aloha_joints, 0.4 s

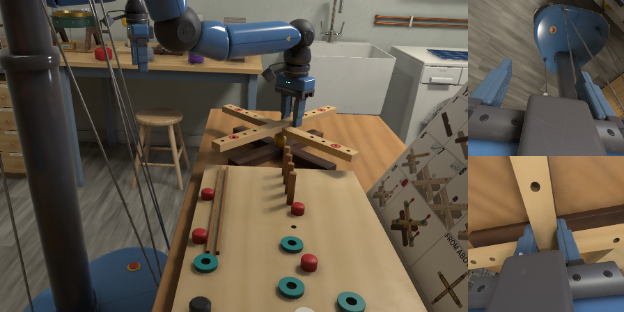R joints -6 10 83 0 -92 -13, 496 -174 86, 1 0 -100, 32 -95 0, 31. L joints -7 -46 141 0 -96 7, 165 205 176, 0 0 -100, 0 -100 0, 94. Torso joints 840. Base. Camera -48 -1035 438, 36 83 -42, 92 -39 3
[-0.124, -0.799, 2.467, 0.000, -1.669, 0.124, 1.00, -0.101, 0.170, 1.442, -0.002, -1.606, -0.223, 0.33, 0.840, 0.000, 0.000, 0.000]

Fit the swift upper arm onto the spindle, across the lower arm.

[-0.123, -0.798, 2.467, 0.000, -1.669, 0.123, 1.00, -0.103, 0.169, 1.436, -0.002, -1.601, -0.220, 0.00, 0.840, 0.000, 0.000, 0.000]
